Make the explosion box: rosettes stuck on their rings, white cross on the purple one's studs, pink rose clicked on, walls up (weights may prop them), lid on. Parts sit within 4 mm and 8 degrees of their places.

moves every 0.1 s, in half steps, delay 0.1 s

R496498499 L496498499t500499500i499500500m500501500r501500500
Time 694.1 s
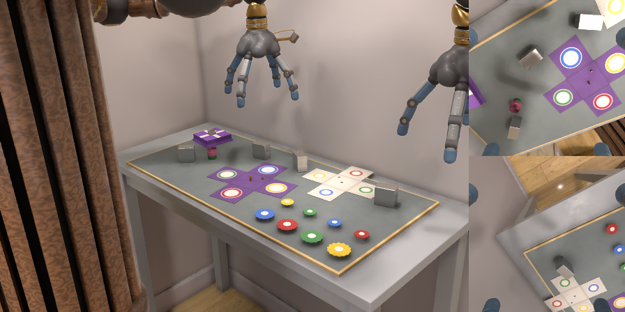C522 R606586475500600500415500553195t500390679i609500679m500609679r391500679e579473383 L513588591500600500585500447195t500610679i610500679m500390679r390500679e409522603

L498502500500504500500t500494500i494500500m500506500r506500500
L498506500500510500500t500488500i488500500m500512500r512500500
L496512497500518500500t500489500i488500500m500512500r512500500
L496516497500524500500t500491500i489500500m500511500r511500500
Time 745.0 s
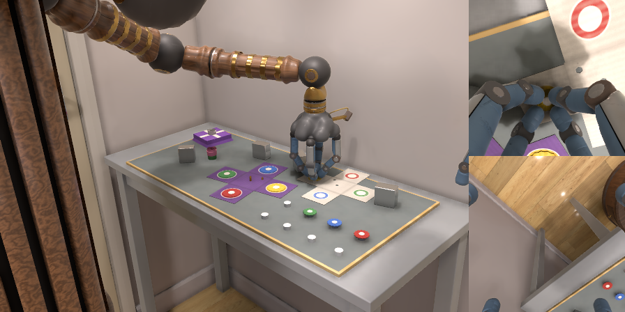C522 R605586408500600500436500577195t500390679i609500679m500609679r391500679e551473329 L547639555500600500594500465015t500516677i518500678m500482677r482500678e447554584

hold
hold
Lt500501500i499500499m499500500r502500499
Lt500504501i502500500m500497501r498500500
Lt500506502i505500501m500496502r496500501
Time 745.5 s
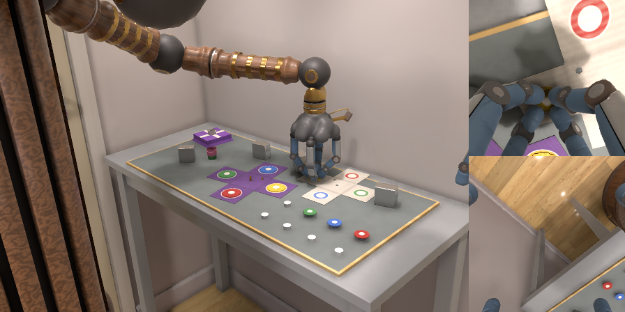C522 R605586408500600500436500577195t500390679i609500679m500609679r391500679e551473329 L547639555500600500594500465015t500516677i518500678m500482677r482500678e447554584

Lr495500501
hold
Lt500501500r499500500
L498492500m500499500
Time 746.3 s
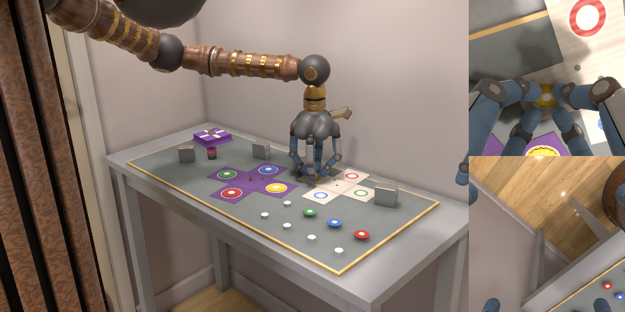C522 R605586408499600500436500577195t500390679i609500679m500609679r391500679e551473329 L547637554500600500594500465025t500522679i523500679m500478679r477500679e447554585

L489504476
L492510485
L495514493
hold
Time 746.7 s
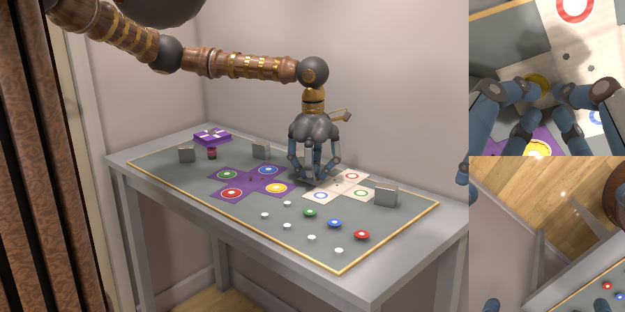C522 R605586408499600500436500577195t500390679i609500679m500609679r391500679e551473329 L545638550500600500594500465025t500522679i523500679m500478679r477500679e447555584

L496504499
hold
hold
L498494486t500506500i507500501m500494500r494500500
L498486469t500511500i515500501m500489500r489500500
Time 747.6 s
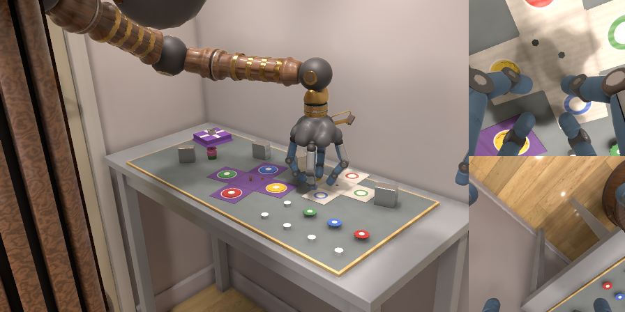C522 R605586408499600500436500577195t500390679i609500679m500609679r391500679e551473329 L546636538500600500594500465055t500538679i538500679m500463679r463500679e451556581

L501490405
L501490405
L503488406
L503488406
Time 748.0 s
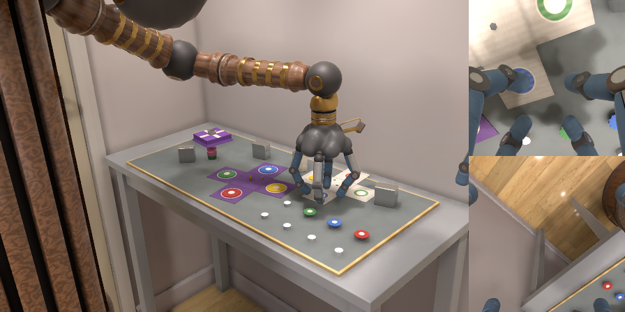C522 R605586408499600500436500577195t500390679i609500679m500609679r391500679e551473329 L547634516500600500594500465062t500541679i541500679m500459679r459500679e459558574

L500490407
L502492413
L501492436
L500494458
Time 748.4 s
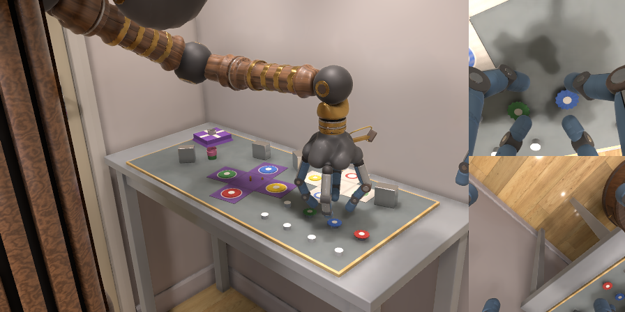C522 R605586408499600500436500577195t500390679i609500679m500609679r391500679e551473329 L548632496500600500594500465062t500541679i541500679m500459679r459500679e469558564

L499496480e508506483
L497498496
hold
hold
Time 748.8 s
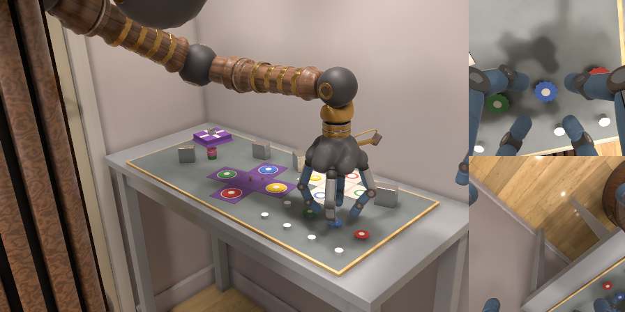C522 R605586408500600500436500577195t500390679i609500679m500609679r391500679e551473329 L548631490500600500594500465062t500541679i541500679m500459679r459500679e471559561

L498514500t500497500i498500500m500502500r503500500
L498526502t500492500i492500500m500508500r508500500
L498526502t500488500i489500500m500512500r512500500
L498518502t500488500i488500500m500512500r512500500
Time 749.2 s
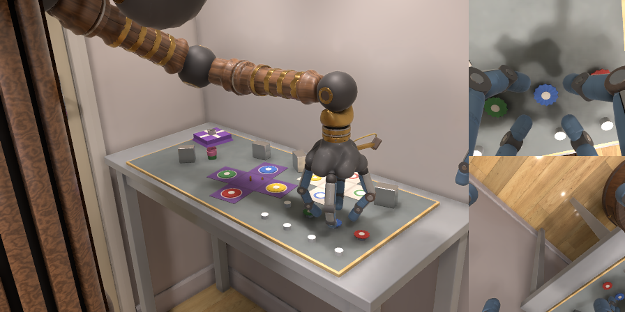C522 R605586408499600500436500577195t500390679i609500679m500609679r391500679e551473329 L548635490500600500594500465057t500538679i538500679m500461679r462500679e470560560

L498508500t500488500i488500500m500512500r513500500
Lt500488500i488500500m500512500r513500500
Lt500499499i496500499m500504499r503500499
Lt500497498i495500497m500506497r505500497
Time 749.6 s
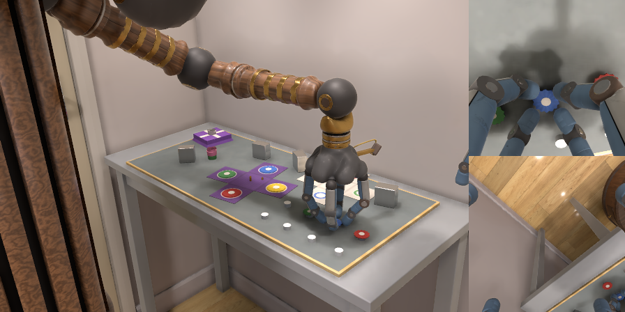C522 R605586408500600500436500577195t500390679i609500679m500609679r391500679e551473329 L548637490500600500594500465027t500522679i524500679m500476679r477500680e470561560

Li497500498
Lt500496500i496500499r504500499
Lt500498500
Lm500502500
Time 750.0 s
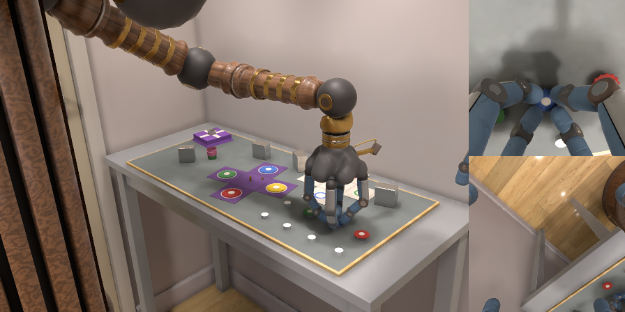C522 R605586408500600500436500577195t500390679i609500679m500609679r391500679e551473329 L548637490500600500594500465019t500519678i520500677m500480677r481500677e470561560

hold
hold
L496490512
L496482528
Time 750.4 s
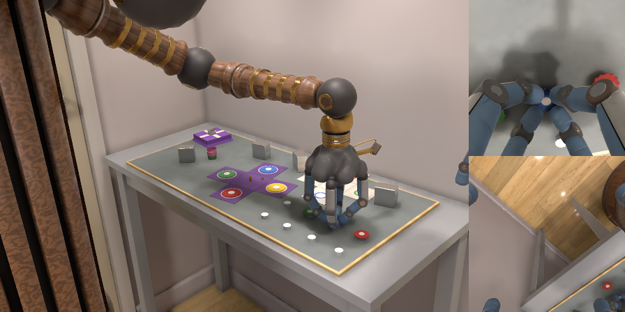C522 R605586408500600500436500577195t500390679i609500679m500609679r391500679e551473329 L548637490500600500594500465018t500518678i519500677m500480678r482500678e470561560

L496486558t500499500r502499499
L495494582
L495496594t500500502i501500502m500499502r499500502
L495498596t500501501i502500501m500499501r499500501e464494540
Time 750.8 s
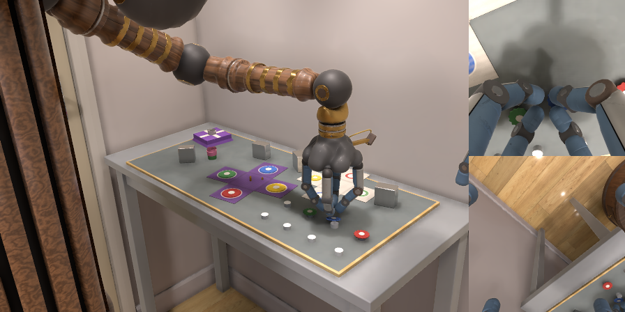C522 R605586408499600500436500577195t500390679i609500679m500609679r391500679e551473329 L548635502500600500594500465016t500517678i518500677m500482677r482500677e465559567

L495498594t500499499i498500499m500502499r502500499e465494536
L494498588t500499500i500499500m500501500r501500500e469492532
L495496568t500497499i497500499m500503499r503500499
L498498532
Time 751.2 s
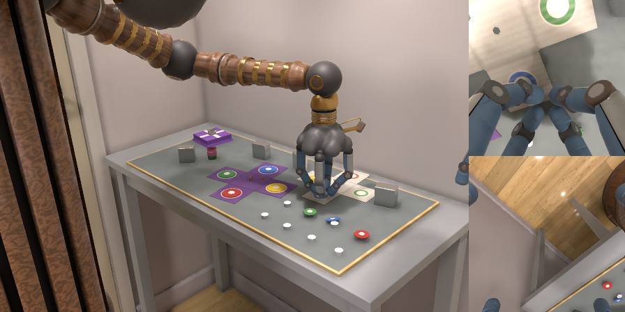C522 R605586408500600500436500577195t500390679i609500679m500609679r391500679e551473329 L547634523500600500594500465015t500517678i518500678m500482678r483500678e457557576

Lt500501501i502500501m500499501r499500501
Lt500501501i502500501m500499501r499500501
L496498499t500499499i498500499m500502499r502500499
Lt500500501i498500501m500501501r500500501
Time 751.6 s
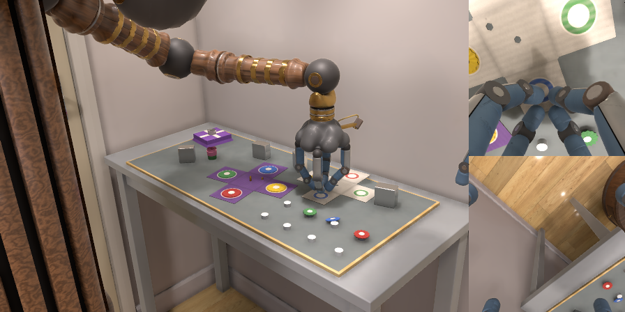C522 R605586408499600500436500577195t500390679i609500679m500609679r391500679e551473329 L547634527500600500594500465014t500517679i518500678m500482678r483500678e456557577

Lt500499499i499500499m500502499r502500499
L497498490496504499500t500502500i503500500m500498500r498500500
L499498476492508497500t500510500i510500500m500490500r490500500
L499496460488514496500t500518501i517500501m500482501r482500501
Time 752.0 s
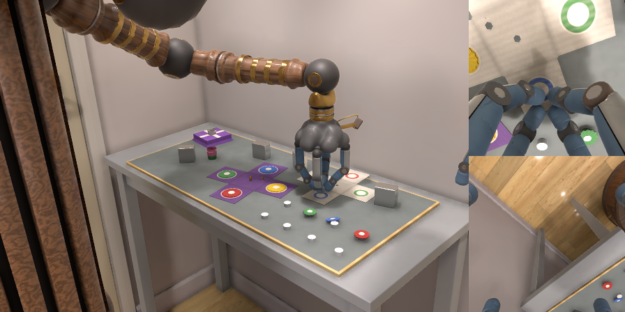C522 R605586408500600500436500577195t500390679i609500679m500609679r391500679e551473329 L547634526500600499593499464012t500516678i517500677m500484678r484500678e455557577

L497494447486520496500t500517501i516500501m500483501r482500501
L498494441485522494500
L498496439481522493500
L498496439481522493500
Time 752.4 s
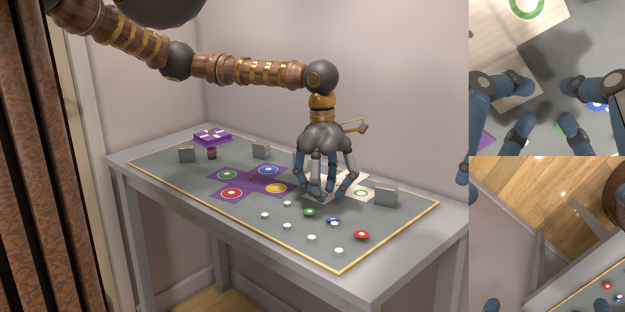C522 R605586408499600500436500577195t500390679i609500679m500609679r391500679e551473329 L547634515503599489587492451049t500535679i534500678m500466679r466500679e455559576

L498496441483522494500
L498496451484518496500
L497496465488512496500
L499496480494506497500
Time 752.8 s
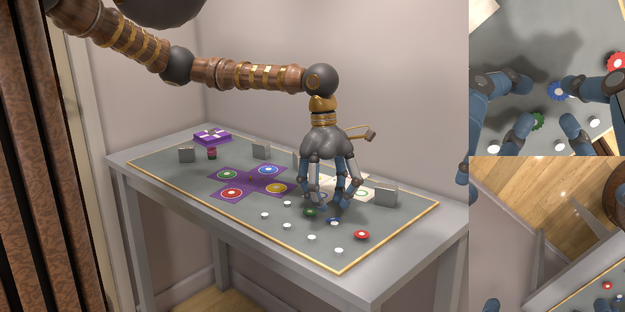C522 R605586408500600500436500577195t500390679i609500679m500609679r391500679e551473329 L547633501503597475578482440051t500536679i536500679m500465679r464500679e456561574

L497498494
L498498500498500500500
hold
Lt500498500m500501500r501500500
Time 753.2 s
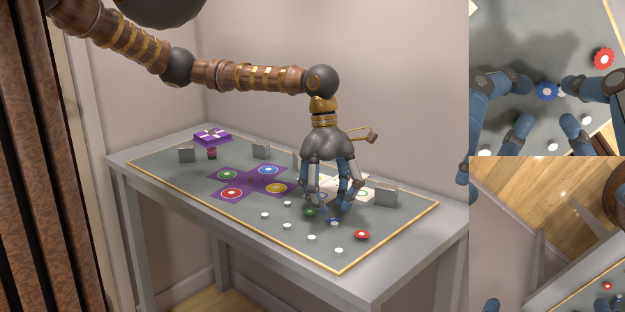C522 R605586408499600500436500577195t500390679i609500679m500609679r391500679e551473329 L547633499504596473576480438051t500536679i536500679m500465679r464500679e456562573

L496502499500498502500t500493500i494500500m500507500r507500500
L499504496500494502500t500489500i489500500m500511500r512500500
L499506494500494502500t500494497i491500497m500509497r509500497
L499508496t500498500i499500500m500501500r501500500
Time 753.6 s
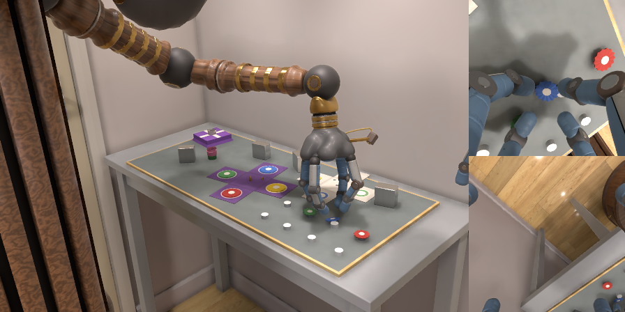C522 R605586408500600500436500577195t500390679i609500679m500609679r391500679e551473329 L548633498503596472577480440040t500529679i531500679m500470679r470500679e456563572

L498510498t500498500i498500500m500502500r502500500
L496510497t500492497i489500496m500511495r512500495e501510490
L497510496t500500501i501500500m500499500r500500501
L499510496t500501501i501500501m500498501r499500501
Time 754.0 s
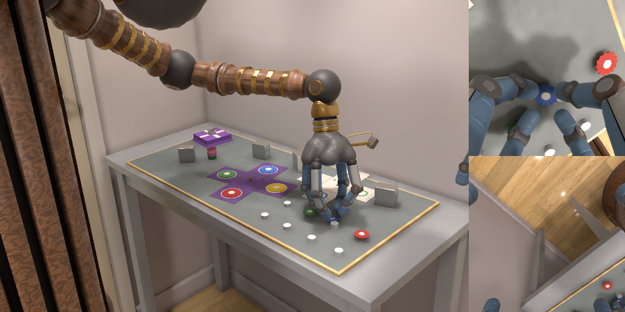C522 R605586408499600500436500577195t500390679i609500679m500609679r391500679e551473329 L548636497503596472578481441028t500524678i525500677m500476677r476500677e456564571

L498510498t500493496i490500495m500510495r509500495
L498508498t500500501i500500502m500500502r500500501
L498504498t500496498i495500498m500505498r506500497
Lt500492496i490500494m500510494r512500494
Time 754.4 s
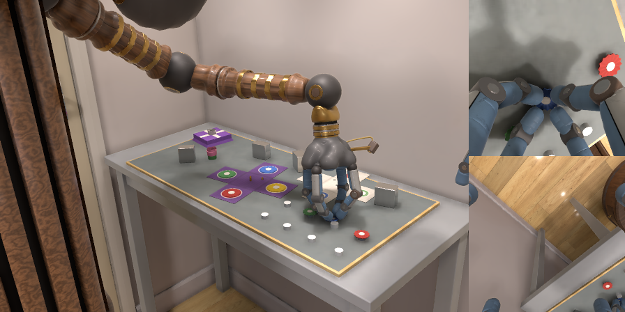C522 R605586408500600500436500577195t500390679i609500679m500609679r391500679e551473329 L548638497503596472578480441018t500519676i519500675m500482675r482500675e456565570

Lt500503501i504500502m500495503r495500503
Lr493500504
Lt500510505i506500504m500488507r492500504
Lt500504502i503500502m500492504
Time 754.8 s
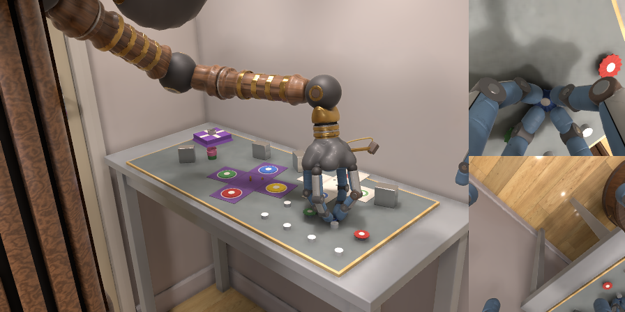C522 R605586408500600500436500577195t500390679i609500679m500609679r391500679e551473329 L548638497503596472578480441017t500519676i520500676m500483675r481500677e456565570

Lt500501500m500492503r499500500
Lt500499500
Lr501500499
hold
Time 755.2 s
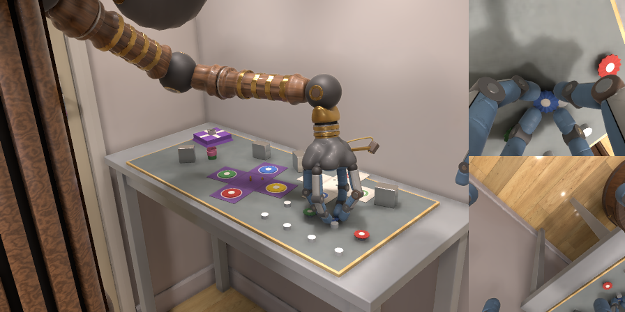C522 R605586408499600500436500577195t500390679i609500679m500609679r391500679e551473329 L548638497503596472578480441029t500525679i524500679m500477678r475500679e456565570

Lm500495502
Lt500495500i495500500m500503501r504500500
L494502499m500504501
L492504499t500494500i495500500m500505500r504500500
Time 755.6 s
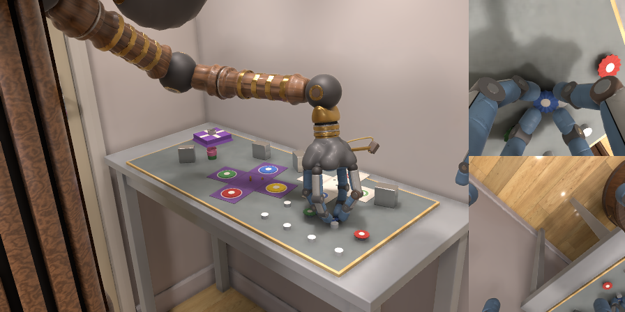C522 R605586408499600500436500577195t500390679i609500679m500609679r391500679e551473329 L548638497503596472578481441027t500523679i523500679m500477679r476500679e456565570

Lt500499500i495500500m500505500r505500500
Lt500498499i498500499m500502499r502500499
Lt500496498i497500498m499504498r503500498
Lt500494498i497500498m499505497r504500498
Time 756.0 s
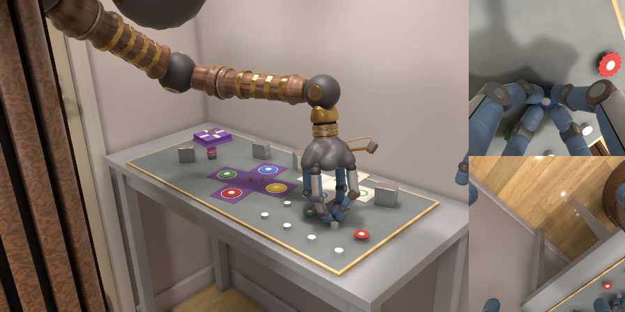C522 R605586408500600500436500577195t500390679i609500679m500609679r391500679e551473329 L547638497503596472578480441020t500520680i518500679m501481680r480500679e456565570

hold
Lt500496498i496500498
L498500500
L498496500
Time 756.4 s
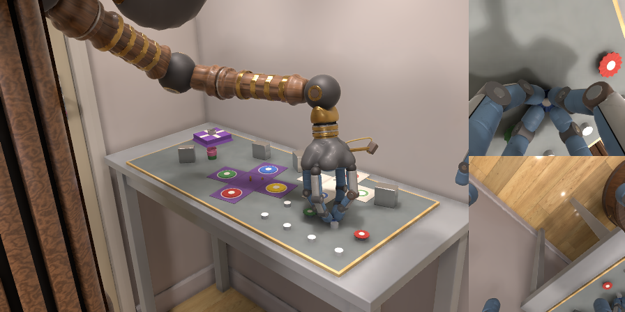C522 R605586408499600500436500577195t500390679i609500679m500609679r391500679e551473329 L547638497503596472578480441013t500515678i517500678m500482678r482500678e456565570

L498492498i497500499
L497488494
L497488494
hold
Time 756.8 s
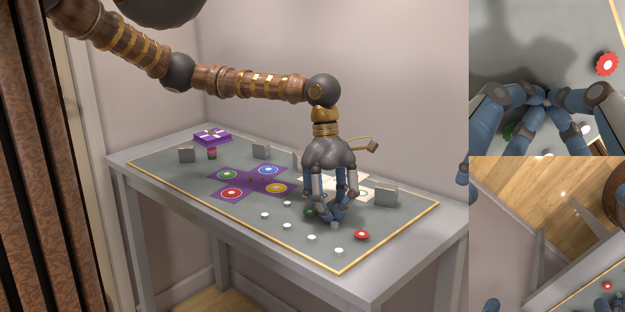C522 R605586408499600500436500577195t500390679i609500679m500609679r391500679e551473329 L547637496503596472578480441013t500515677i517500678m500483678r481500678e456565570

hold
hold
L498494500508500501500
L498492498518500502500
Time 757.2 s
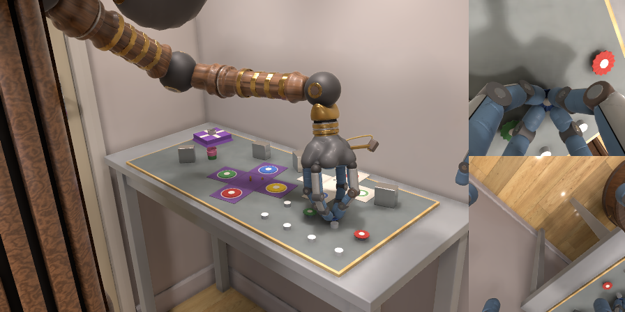C522 R605586408500600500436500577195t500390679i609500679m500609679r391500679e551473329 L547636496503596473578481441013t500515678i517500678m500483678r482500678e456565570

L499490496526498503500
L498490500530498502500
L497490522528498502500
L496492548522498503500
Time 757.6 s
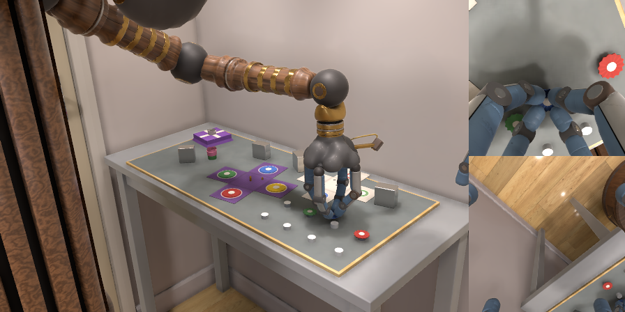C522 R605586408499600500436500577195t500390679i609500679m500609679r391500679e551473329 L547635496501600492579494439013t500515678i517500678m500483678r482500678e465559568

L496496576512500502500
L495500594e469492534
L496500602e463496537
L495500596
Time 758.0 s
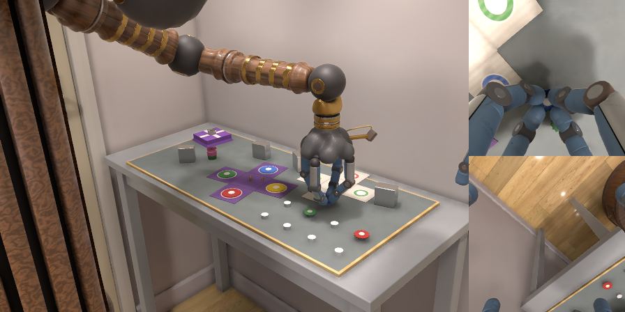C522 R605586408499600500436500577195t500390679i609500679m500609679r391500679e551473329 L547634511500600500579500439013t500515678i517500678m500483678r482500678e463555573

L496500574
L498500546
L499498522
L497498508
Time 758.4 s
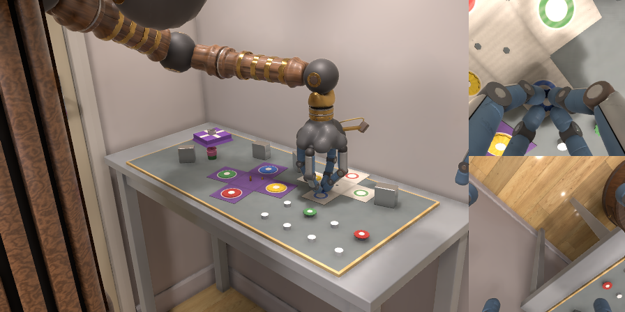C522 R605586408500600500436500577195t500390679i609500679m500609679r391500679e551473329 L547635529500600500579500439012t500515678i517500678m500483678r482500678e456553580

hold
hold
L498506500
L498516502
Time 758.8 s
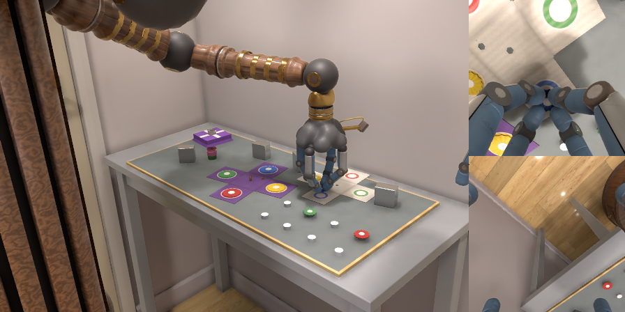C522 R605586408499600500436500577195t500390679i609500679m500609679r391500679e551473329 L547635529500600500579500439012t500515678i517500678m500483678r482500678e456553580

L496518501
L496516499
L496510499
hold
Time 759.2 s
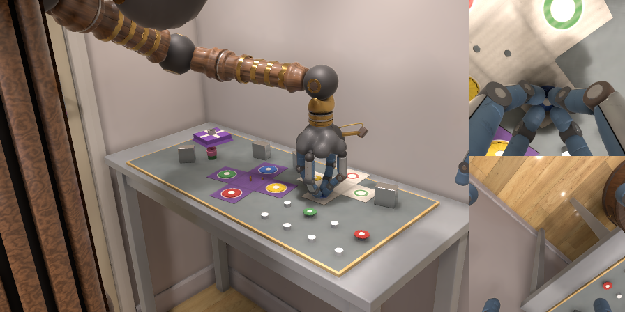C522 R605586408499600500436500577195t500390679i609500679m500609679r391500679e551473329 L546639529500600500579500439012t500515678i517500678m500483678r482500678e456554579

hold
Lt500501500i498500499m500502499
Lt500503501i501500500m500499500r500499500
Lt500506501i505500500m500495501r497500500
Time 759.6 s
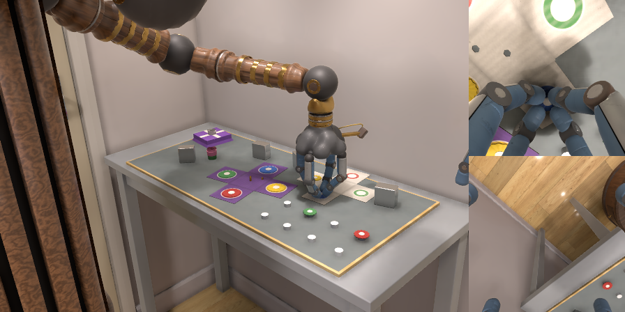C522 R605586408500600500436500577195t500390679i609500679m500609679r391500679e551473329 L546639529500600500579500439013t500516678i517500678m500484678r482500678e455554579

Lt500506501i506500500m500494501r496500500
Lt500505501i505500501m500495501r496500501
hold
L498494500t500501500
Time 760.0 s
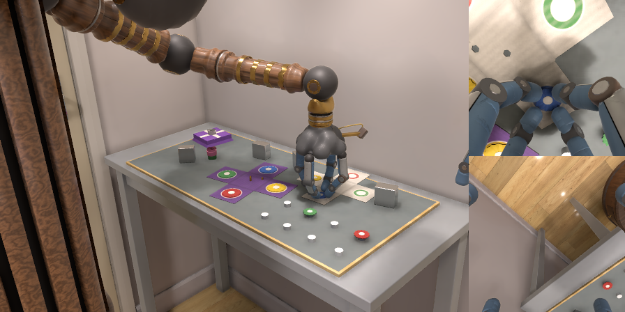C522 R605586408499600500436500577195t500390679i609500679m500609679r391500679e551473329 L546639529500600500579500439025t500522679i522500679m500478679r478500679e455554579

L498488500
L497486496
L489488488
L484492484
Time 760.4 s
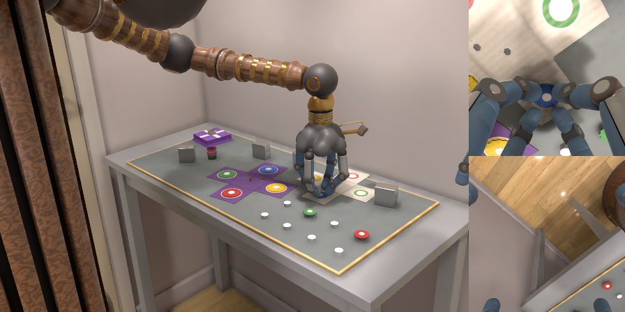C522 R605586408499600500436500577195t500390679i609500679m500609679r391500679e551473329 L546637528500600500579500439026t500523679i523500679m500477679r477500679e456554580

L480498481
L484506484
L491514491
L496514497
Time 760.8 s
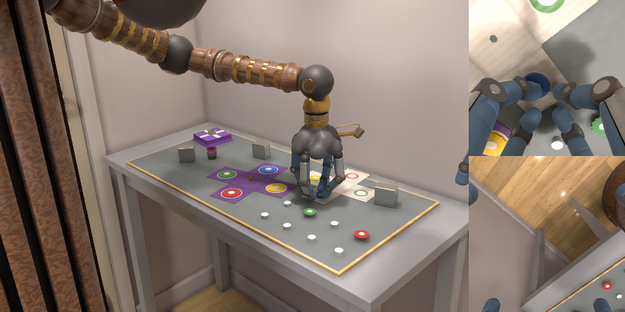C522 R605586408500600500436500577195t500390679i609500679m500609679r391500679e551473329 L543638525500600500579500439026t500523679i523500679m500477679r477500679e455555580

hold
hold
L495488495t500503500i505500501m500497500r497500500
L492474487t500508500i512500501m500491500r491500500e504498497
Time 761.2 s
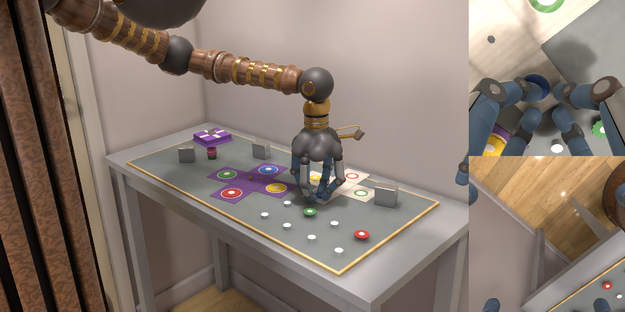C522 R605586408500600500436500577195t500390679i609500679m500609679r391500679e551473329 L543638525500600500579500439026t500523679i522500678m500477679r477500679e455555579

L484470466t500513500i515500500m500486500r486500500e509502491
L476476440t500515500i515500500m500485500r485500500
L471482428t500510500
L473488430i505500500
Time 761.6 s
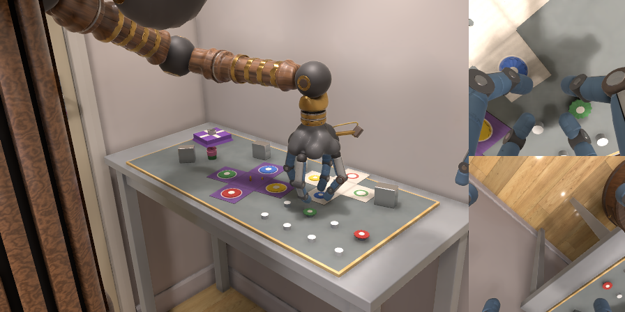C522 R605586408499600500436500577195t500390679i609500679m500609679r391500679e551473329 L540633515500600500579500439055t500538679i538500679m500463678r463500679e456555578

L479492447
L484494466
L490496485
hold
